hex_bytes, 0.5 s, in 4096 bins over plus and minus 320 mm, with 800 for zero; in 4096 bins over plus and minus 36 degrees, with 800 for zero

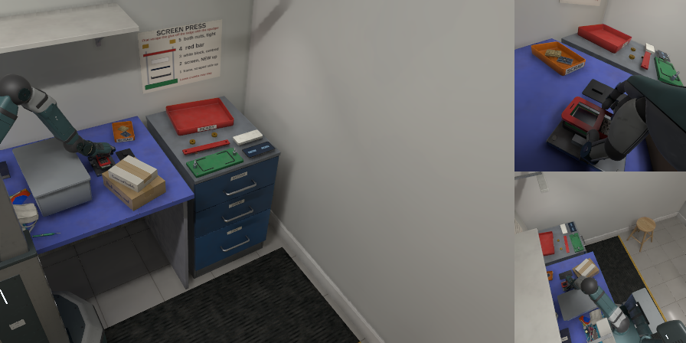R -571 1300 1509, -20 92 33, 84 0 54, 26, tips 17 19 108, 16 75 108, 6 44 63. Base. Camera 1343, 6 66 75, 100 -9 0

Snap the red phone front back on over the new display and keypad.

7DF7F98218587867D8E1B800800800800800800800800800800800800
